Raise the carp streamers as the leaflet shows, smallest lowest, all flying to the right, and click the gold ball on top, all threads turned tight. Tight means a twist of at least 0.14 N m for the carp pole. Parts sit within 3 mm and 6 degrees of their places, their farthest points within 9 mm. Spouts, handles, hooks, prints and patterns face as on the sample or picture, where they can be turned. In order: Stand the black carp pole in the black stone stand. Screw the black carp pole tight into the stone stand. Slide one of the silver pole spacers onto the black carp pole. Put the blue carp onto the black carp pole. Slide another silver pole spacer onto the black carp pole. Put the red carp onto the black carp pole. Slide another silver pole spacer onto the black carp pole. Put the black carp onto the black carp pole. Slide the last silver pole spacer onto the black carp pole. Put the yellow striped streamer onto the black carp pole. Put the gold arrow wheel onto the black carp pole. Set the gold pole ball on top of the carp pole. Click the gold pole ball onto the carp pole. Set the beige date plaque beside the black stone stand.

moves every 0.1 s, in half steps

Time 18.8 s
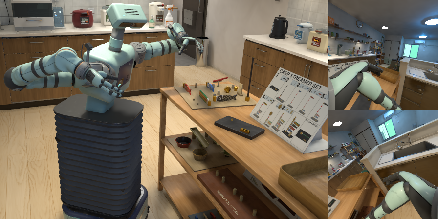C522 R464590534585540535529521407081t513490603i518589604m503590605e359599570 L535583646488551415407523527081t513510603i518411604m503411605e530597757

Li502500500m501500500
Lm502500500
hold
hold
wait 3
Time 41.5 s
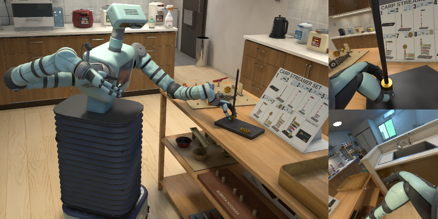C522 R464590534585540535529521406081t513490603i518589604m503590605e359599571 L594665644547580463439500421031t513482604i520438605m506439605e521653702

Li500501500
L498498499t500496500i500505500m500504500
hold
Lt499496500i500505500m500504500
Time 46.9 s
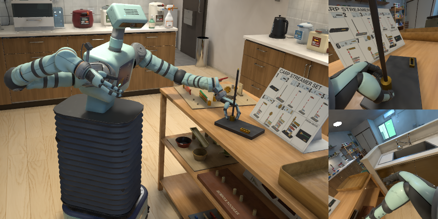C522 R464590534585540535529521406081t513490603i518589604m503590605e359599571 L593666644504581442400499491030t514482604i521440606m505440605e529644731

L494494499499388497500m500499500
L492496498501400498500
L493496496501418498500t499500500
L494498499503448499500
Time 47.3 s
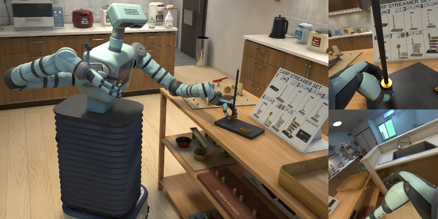C522 R464590534585540535529521407081t513490603i518589604m503590605e359599570 L594665644544580458432499427031t514482604i521439606m505439605e523652707

Li499500500
hold
hold
Lt500499500i500502500m500501500
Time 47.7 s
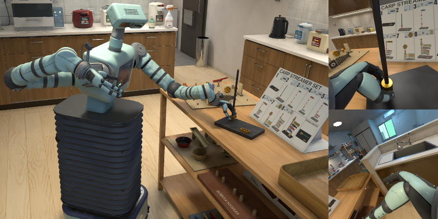C522 R464590535585540535529521406081t513490603i518589604m503590605e359599571 L594666644547580463439500421031t513482604i520439606m505439605e522652703

Lt500496500i500506500m500504500
hold
Lt500496500i500506499m500504500
Lt500496500i500506499m500504500
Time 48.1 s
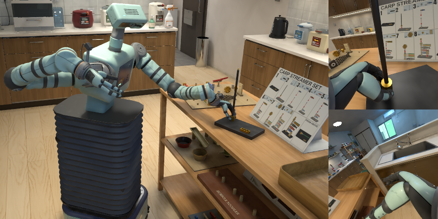C522 R464590534585540535529521407081t513490603i518589604m503590605e359599571 L594666644547580464438500421022t513479604i520445605m505444605e522652703

Lt500501500i500501500m500504500
Lt499500500m500499500
Lt500493499i499503499m500501499
Lt501486497i499507498m500504498
Lt501482495i499509497m500508497
L499496502500502500500i499509497
L501496503500524500500t501483495i499510497m500508498e515494538
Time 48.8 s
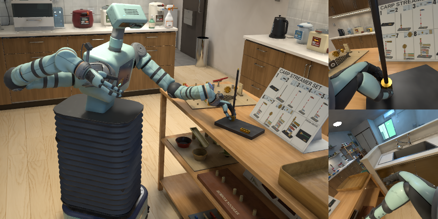C522 R464590534585539535529521407081t513490603i518589604m503590605e359599571 L594666644546581462436500423019t513477604i520446605m505445604e522652703

L503496506500554500500
L505498507499580502500
L506500506499600502500t502483495e531458620
L507500504499608502500e530442603
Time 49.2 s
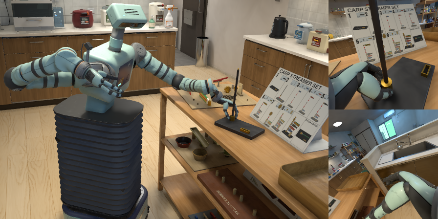C522 R464590535585539535529521407081t513490603i518589604m503590605e359599571 L594666644513581443403499476019t514477604i521446605m506445605e528647725

L505498503499608502500
L506498501497602501500
L509496500497594501500
L510496499498588499500
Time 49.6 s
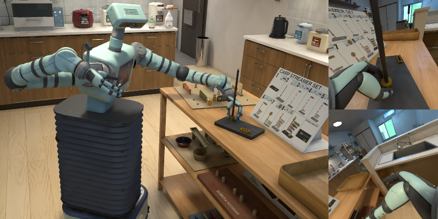C522 R464590534585540535529521406081t513490603i518589604m503590605e359599571 L595666644470581450413498549019t514477604i521445605m506445605e533635731

L508494498497580498500
L504494497496562500500t500489497i498507498m499505498
L498494499497534501500t500497500i500501500m500501500
L496494503500500500500t500499500i500499500m500498500
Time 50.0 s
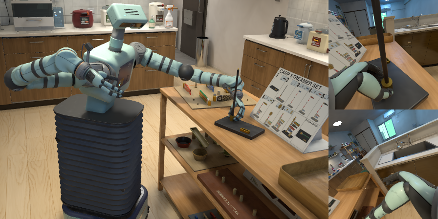C522 R464590534585540535529521407081t513490603i518589604m503590605e359599571 L595666644454580462436499576021t514479605i521445606m505445605e537629713

L496496507501464498500t500500499i501498500m501498500
L493496508501438498500t500501499i500497500m500497500
L492498507500422500500t500501500i500497500m500497500
L486500501499414502500t500503500i500497500m500496500e484516562
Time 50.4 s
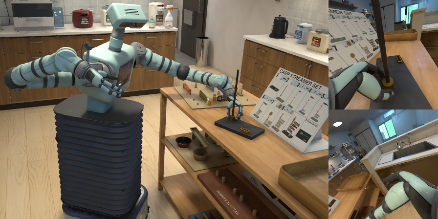C522 R464590535585540535529521406081t513490603i518589604m503590605e359599571 L595666645478581446407499537026t514480604i521441606m506442605e534634731

L483500497499406502500e473554515
L488496498498396499500i500498500e468572466
L493494501499388497500
L494494499499388497500t499498500i499503499m499501500
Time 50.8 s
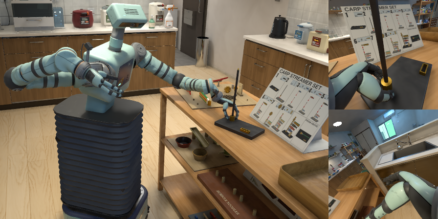C522 R464590534585540535529521407081t513490603i518589604m503590605e359599571 L594666644522581445408499461030t514482604i521439606m506439605e528646726

L493494496500400496500t499495500i499507499m500504500
L493496496501418498500i499506500m500504500
L494498499503450499500t499496500i499504500m500504500
L496498503504484500500t500501500i500498500m500505500
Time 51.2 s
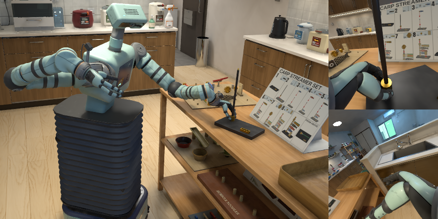C522 R464590534585540535529521407081t513490603i518589604m503590605e359599571 L594665644547580463437500422022t513478604i520444606m506443605e523652705

L500500504502520501500t500496499i499503499m500502499e501506519
L503500506501552503500t501489497i499506498m500504498
L505498507502580501500t502482495i499509498m499506498
L506498506500600500500m499506498
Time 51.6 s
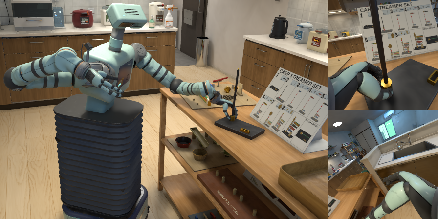C522 R464590534585539535529521407081t513490603i518589604m503590605e359599571 L594666644525581447410500457019t513477604i520445605m505445604e525651717

L506498506499608502500t501483495i499508498
L507498504499608502500m500506498
L508498502499604502500t500485495i498509497
L511496501499600502500t500486496i498510497m500508498
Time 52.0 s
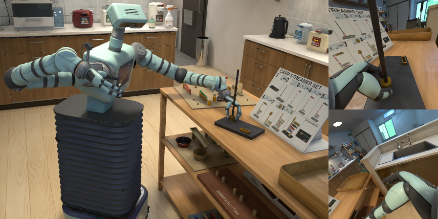C522 R464590535585540535529521406081t513490603i518589604m503590605e359599571 L594666644484581444403499526019t514475604i520444605m505444605e531639732

L512496500497592501500
L508494498497580501500
L503494499497558501500t499491498i499505499m500503499
L497494501497528501500t499498499i500499500m500499500
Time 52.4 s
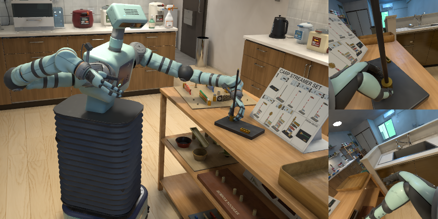C522 R464590534585540535529521407081t513490603i518589604m503590605e359599571 L595666644454580462435499576020t514478605i520445605m505445604e536630714

L498494503498494499500t499500499i500498500m500498500
L496494507501458498500t500501500i500498500m500498500
L493496508502432501500i500498500m500497500
L488498505500418500500t500501500i500497500m500496500
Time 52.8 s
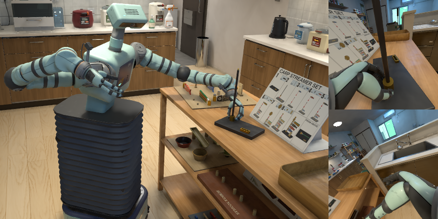C522 R464590535585540535529521407081t513490603i518589604m503590605e359599571 L595666645467581452416499555024t514479604i520442605m505443605e534635726

L482500499498410499500m500498500e472544546
L483498497498402499500e461578492
L492494498498392499500t500501500i500499500e464576446
L494494499498388499500
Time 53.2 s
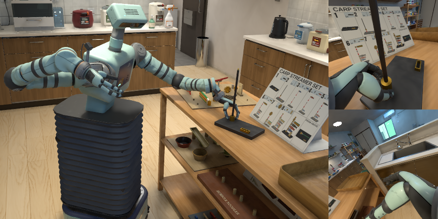C522 R464590534585540535529521406081t513490603i518589604m503590605e359599571 L594666644514581443403499475027t514480604i520440605m505441605e528647728

L492494498499390497500t500502500m500499500
L492496498501404498500t499502500
L493496496503426499500
L495498497503460499500m500499501
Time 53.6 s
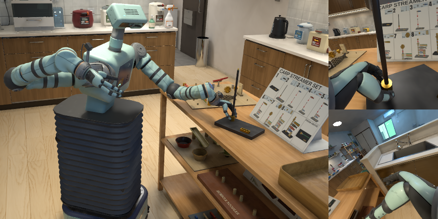C522 R464590534585540535529521407081t513490603i518589604m503590605e359599571 L594665644546580462437499423030t513482604i520439605m505440605e521654704

hold
hold
hold
Lt499497500i500504500m500504500
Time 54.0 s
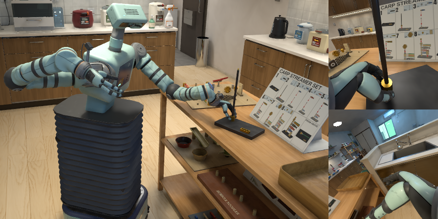C522 R464590535585540535529521406081t513490603i518589604m503590605e359599571 L594666644547580463438500421030t513482604i520440605m505439606e520654701

Lt499495500i500505500m500505500
Li500506500m500506500
Lt500496500i500506500m500506500
Lt501500500i500501500m500501500
Lt501493498i499503498m500503498
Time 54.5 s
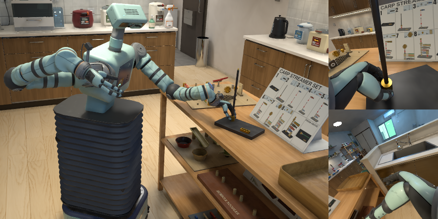C522 R464590534585540535529521407081t513490603i518589604m503590605e359599571 L594666644547580463438500421022t513479605i520445606m505445606e520654701

Lt501486496i499506498m500506497
L497496501500498500500t501482494i499509497m500508496
L498496503500506500500t501483495
L502496505500532500500m500508497e518496554
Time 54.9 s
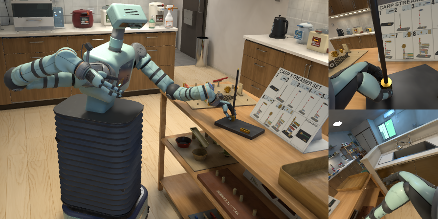C522 R464590534585540535529521407081t513490603i518589604m503590605e359599571 L594666644546581463437500422019t512477604i520445605m505445605e520654702

L505496507500562500500
L507498508499588502500
L508498507499604502500
L507498504499612502500
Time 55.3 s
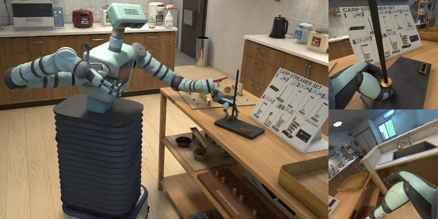C522 R464590535585539535529521407081t513490603i518589604m503590605e359599571 L594666644509581442401499483019t513477604i520446605m505445605e527649724

L505498503499612502500e535430561
L508498502497604501500
L511496501498598499500
L509494500498588499500
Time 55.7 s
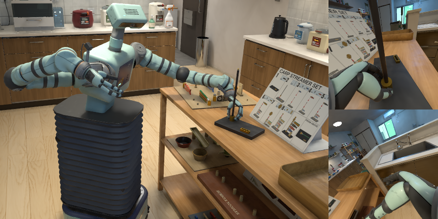C522 R464590534585539535529521406081t513490603i518589604m503590605e359599571 L595666644466581453418498557019t514477604i521445605m505446605e533636727

L508494498496574500500t500486496i498508498m500507498
L501494498496546500500t500494498i499503499m500503499
L496494503498514499500t500499500i500499500m500499500
L499494506501478498500t500500499i501498500m500498500
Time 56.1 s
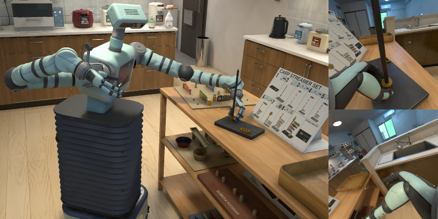C522 R464590534585540535529521407081t513490603i518589604m503590605e359599571 L595666644455580461434500575022t514479605i520444605m505445605e536630713

L495496509503448499500t500501500i500498500m500497500
L491498509502426501500t500501500i500497500m500497500
L486500504500414500500t500502500i500497500m500496500e481524576
L483500497498406499500e468556528
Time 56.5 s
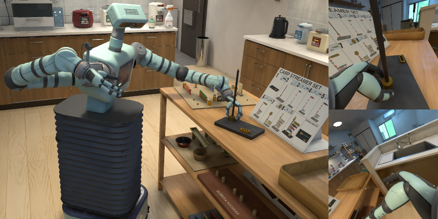C522 R464590535585540535529521406081t513490603i518589604m503590605e359599571 L595666645479582446406499535026t514480604i521441605m505442605e533636732

L488496498497396498500e463576475
L493494501498390499500
L494494499498388499500
L492494498499396497500t499495500i499505500m500504501
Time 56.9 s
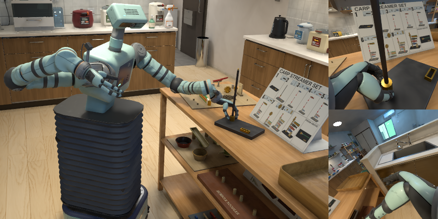C522 R464590534585540535529521406081t513490603i518589604m503590605e359599571 L594666644525580446410499457029t514482604i521440605m505440605e526651720

L493496496501412498500
L493498496503440499500i499505500m500504500
L496498500504472500500t500501500i500505500m500505500
L500498504502510501500t500497499i500501499m500502499
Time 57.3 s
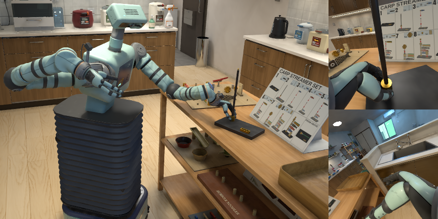C522 R464590534585540535529521407081t513490603i518589604m503590605e359599571 L594666644546580462437500422022t513480605i520445606m505444606e521654702

L501498507500544500500t501489497i499504498m500504498e520494566
L503500506502572501500t501482495i499506498m500506497
L506500506502594501500t501482495i499507498m500507497
L506500506501606503500i499507498
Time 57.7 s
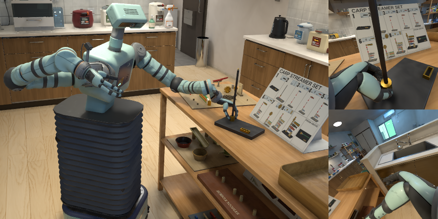C522 R464590535585539535529521407081t513490603i518589604m503590605e359599571 L594666644518581444405500470019t514477604i520445605m506445604e526650721

L507500504501608503500i499508498
L507498504499606502500t500485496e534432546
L510498503497600501500e532442500
L511496501497592501500
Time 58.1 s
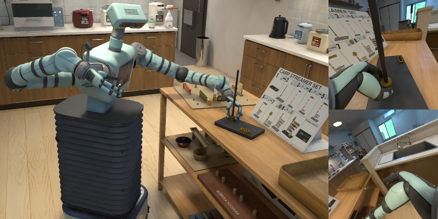C522 R464590534585540535529521406081t513490603i518589604m503590605e359599570 L595666644473581449411499545019t515477604i521445605m506445604e533637731

L510494499497582501500
L505494498497570501500t498488497i499506498m499505499
L500494500496542500500t499495499i500502500m500501500
L498494503498508499500t500500499i500499500m500499500
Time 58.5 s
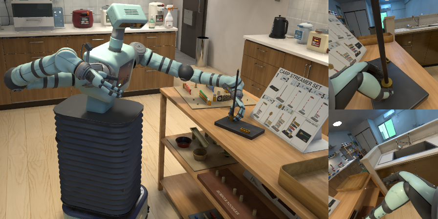C522 R464590534585540535529521407081t513490603i518589604m503590605e359599571 L595666644454580462436500577020t515478605i521445605m505445605e537629713

L498496508501472498500t500501500i500498500m501498500
L495496509500442500500t500501500i500498500m500498500
L492496507500422500500t500501500i500497500m500497500
L485500503500412500500t500502500i500497500e478528568
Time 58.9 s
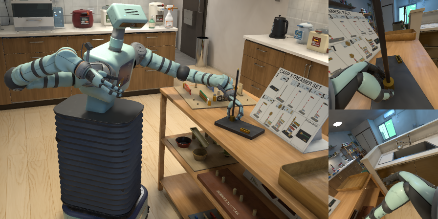C522 R464590535585540535529521407081t513490603i518589604m503590605e359599571 L595666645476582447408499539025t515480605i521442605m506443604e534635730

L481500497498406499500e467562514
L487494495498396499500i500498500m500499500e465576464
L494494499498388499500m500499500
L494494499499388497500
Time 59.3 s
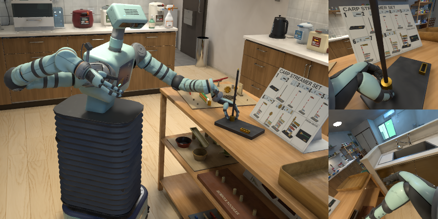C522 R464590534585540535529521406081t513490603i518589604m503590605e359599571 L594666644521581445407499463029t515481604i521439605m506441604e527648725

L492494498499400497500t499501500m500499500
L493494496501416498500i499500500m500499501
L495498497503446499500t498501500m500499501
L496500500504478500500
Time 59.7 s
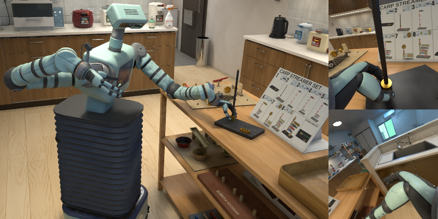C522 R464590534585540535529521407081t513490603i518589604m503590605e359599571 L594666644547580462438500422030t513482604i520439605m506440605e521653703

L496498503502494501500
hold
Lt500499500i500502500m500502500
Lt500495500i500505500m500505500
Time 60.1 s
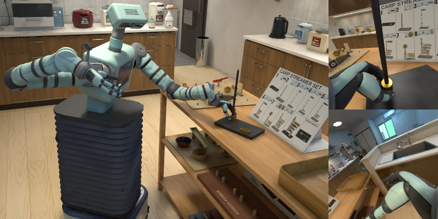C522 R464590534585540535529521406081t513490603i518589604m503590605e359599571 L594666644547580463439500421029t513482605i520440605m506440605e521653702

Li500505500m500506500
Lt500495500i500506500m500506500
Lt500501500i500506500m500503500
Lt500498499i500502499m499502499
Lt501490498i499503499m499505498
Lt501483496i499506498m499507497
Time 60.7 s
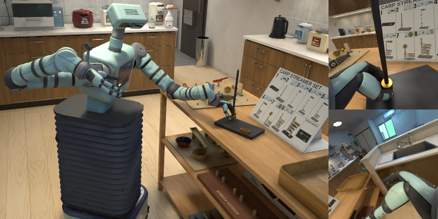C522 R464590534585540535529521407081t513490603i518589604m503590605e359599571 L594666644547580464439500421021t513479604i520445605m505445605e521653702

Lt501481495i499508498m500508497
L500498504500522500500t502482494i499509497m500509496e513496535
L503498506500552500500i498510497m500510496
L505498507500578500500
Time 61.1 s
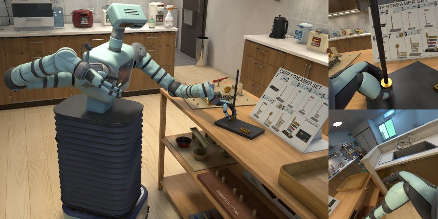C522 R464590534585539535529521407081t513490603i518589604m503590605e359599571 L594666644536581453420500440019t513477604i520446605m506446605e523653710

L508498507499598502500e535462622
L507498504499608502500e536444609
L505500503499608502500
L506500501499604502500
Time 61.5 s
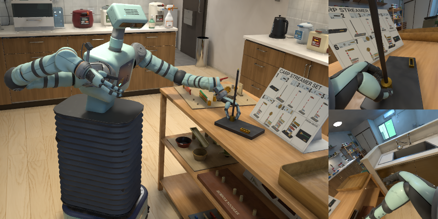C522 R464590535585540535529521406081t513490603i518589604m503590605e359599570 L594666644491581443401499514019t514477604i520445605m506445605e530642731

L508498502499598502500
L509496500497592501500
L508494498497580501500t499483495
L503494499496564500500t499489497i499507498m499506498
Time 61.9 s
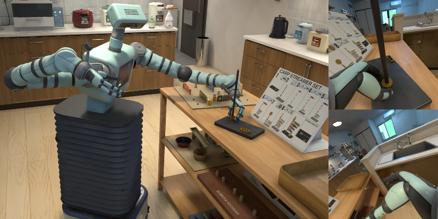C522 R464590534585540535529521406081t513490603i518589604m503590605e359599571 L595666644457581459429499571019t514478604i520446605m506446605e535633720

L497494501497534498500t500497499i500501500m500501500
L498496503500500500500t501500500i500499500m500499500
L498496508502464501500t501500500i500498500m501498500
L494496510503438499500t500501500i500497500m500497500
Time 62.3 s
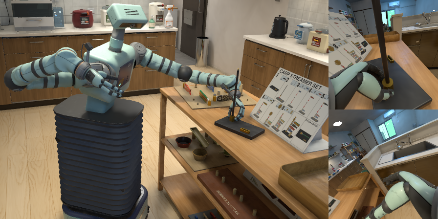C522 R464590534585539535529521407081t513490603i518589604m503590605e359599571 L595666644462581455423499564023t514480604i520443606m506444605e536633719

L489498508500422500500t500501500i500497500m500497500
L486500501498414499500t500503500i500496500m500496500e479526562
L483498497498406499500t500502500e467560509
L488496498498396499500t499501500e464574462
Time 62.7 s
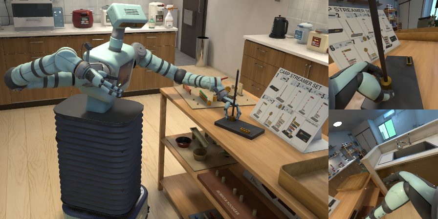C522 R464590535585540535529521406081t513490603i518589604m503590605e359599571 L594667644498581442400499501029t514482604i520439606m506440605e530641733

L494494499498390499500m500499500
L494494499499388497500t498498500i500503499m499501500
L492496498501400498500t499495500i500506500m499505500
L493496496501418498500
